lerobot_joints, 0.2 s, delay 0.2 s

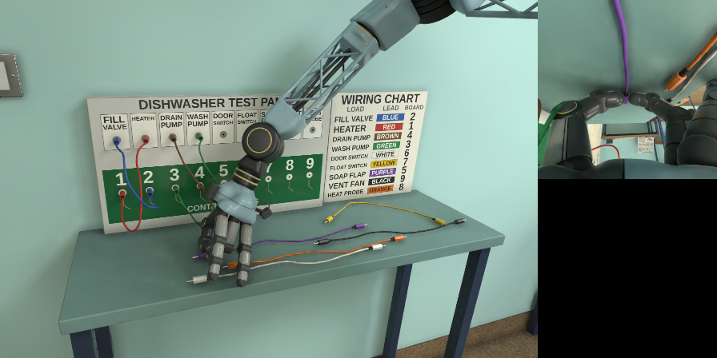R joints 22 81 43 92 -43 17 -133, 741 247 7, 7 50 -86, -96 26 7, 6, tips 0 -17 157, 30 124 157, 0 12 160, -30 118 163. Torso joints 705. Camera 118 626 450, 70 -62 -34, -66 -75 3
{"j1.pos": 21.8, "j2.pos": 80.8, "j3.pos": 43.1, "j4.pos": 92.4, "j5.pos": -43.5, "j6.pos": 17.5, "j7.pos": -133.5, "grip.pos": 4, "thumb_x.pos": 0.0, "thumb_y.pos": -17.5, "thumb_z.pos": 157.0, "index_x.pos": 30.3, "index_y.pos": 124.2, "index_z.pos": 157.3, "middle_x.pos": 0.0, "middle_y.pos": 11.6, "middle_z.pos": 160.1, "ring_x.pos": -30.3, "ring_y.pos": 118.1, "ring_z.pos": 162.5, "t1.pos": 705.2}

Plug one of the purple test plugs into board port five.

{"j1.pos": 22.2, "j2.pos": 79.1, "j3.pos": 43.5, "j4.pos": 93.9, "j5.pos": -43.3, "j6.pos": 17.6, "j7.pos": -132.9, "grip.pos": 0, "thumb_x.pos": 0.0, "thumb_y.pos": -11.5, "thumb_z.pos": 155.2, "index_x.pos": 30.3, "index_y.pos": 114.7, "index_z.pos": 164.6, "middle_x.pos": 0.0, "middle_y.pos": 1.6, "middle_z.pos": 155.0, "ring_x.pos": -30.3, "ring_y.pos": 112.9, "ring_z.pos": 166.5, "t1.pos": 705.0}
